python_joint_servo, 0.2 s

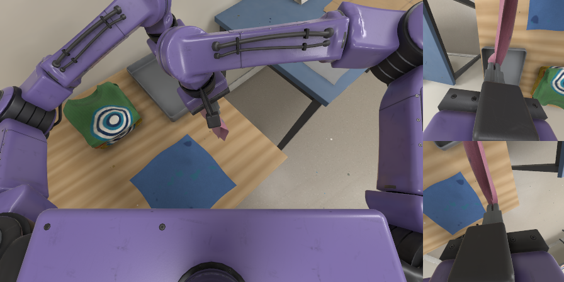R joints 105 15 85 109 -43 -120 105, 390 -4 222, 13 -22 -97, 47 -85 26, 2. L joints 71 33 120 99 -64 -118 -51, 528 75 222, 13 -23 -97, -47 84 -26, 2. Torso joints 745. Base. Head 0 66. Camera 111 1 657, 40 0 -91, 0 -100 0
right.servo_j([1.830, 0.261, 1.479, 1.904, -0.745, -2.102, 1.831])
right.gripper.move(0.002)
left.servo_j([1.242, 0.569, 2.089, 1.736, -1.109, -2.059, -0.889])
left.gripper.move(0.002)
torso.move(0.745)
base.move(0.000, 0.000, 0.000)
head.move(0.002, 1.153)

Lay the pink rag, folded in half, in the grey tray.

right.servo_j([1.832, 0.261, 1.479, 1.906, -0.743, -2.102, 1.833])
right.gripper.move(0.003)
left.servo_j([1.242, 0.571, 2.088, 1.739, -1.109, -2.060, -0.886])
left.gripper.move(0.003)
base.move(0.023, 0.001, 0.097)
head.move(0.002, 1.151)
